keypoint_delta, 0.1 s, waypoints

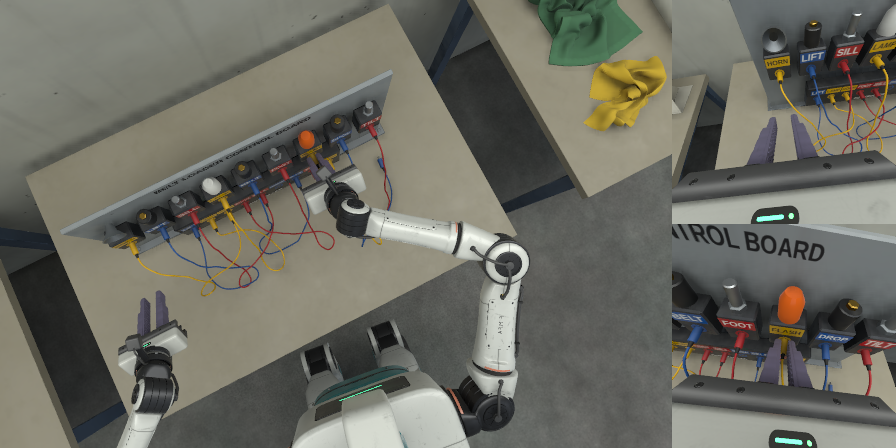R -48 1057 279, -32 71 63, 89 0 45, 12. L -420 1045 -54, -32 70 63, 89 0 46, 26. Base. Camera 1284, 0 99 12, 100 0 0

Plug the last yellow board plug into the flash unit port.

R500500500487499493512499506 L500499500501502499500501500 B500500500
